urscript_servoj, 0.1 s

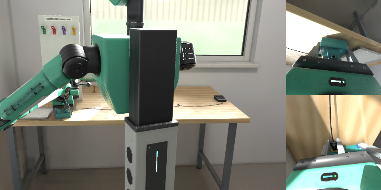R joints 68 -12 -81 54 -117 87 159, 613 178 808, 1 0 -100, -100 8 -1, 23. L joints 24 49 -43 122 33 -82 47, 524 259 807, 44 -3 -90, 9 100 1, 80. Torso joints 628. Base. Camera -1005 425 1375, 88 -38 -29, -39 -92 2
servoj([1.1783, -0.2057, -1.4097, 0.9383, -2.0375, 1.5228, 2.7754]) # right
rq_move(202) # right
servoj([0.4137, 0.8612, -0.7506, 2.1357, 0.5739, -1.4301, 0.8209]) # left
rq_move(70) # left
set_torso([0.628])
set_base([0.000, 0.000, 0.0000])

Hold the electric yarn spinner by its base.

servoj([1.1780, -0.2067, -1.4100, 0.9370, -2.0377, 1.5223, 2.7755]) # right
rq_move(255) # right
servoj([0.4131, 0.8619, -0.7504, 2.1360, 0.5748, -1.4295, 0.8208]) # left
rq_move(115) # left
set_base([0.000, 0.000, 0.0007])
